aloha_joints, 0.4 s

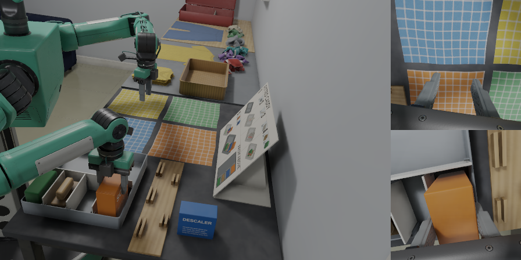R joints 118 93 -114 132 -89 93 -34, 375 -433 898, 0 -1 -100, 96 -29 1, 53. L joints 99 21 -85 109 100 -95 64, 474 3 976, 0 1 -100, 43 90 0, 49. Torso joints 535. Base. Camera 442 -1094 1523, 19 82 -53, 98 -16 11
[1.720, 0.360, -1.490, 1.908, 1.744, -1.654, 1.114, 0.44, 2.052, 1.615, -1.997, 2.304, -1.562, 1.626, -0.585, 0.48, 0.535, 0.000, 0.000, 0.000]

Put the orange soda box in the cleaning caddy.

[1.720, 0.359, -1.490, 1.907, 1.744, -1.654, 1.113, 0.44, 2.051, 1.614, -1.997, 2.302, -1.560, 1.624, -0.586, 0.60, 0.535, 0.000, 0.000, 0.000]
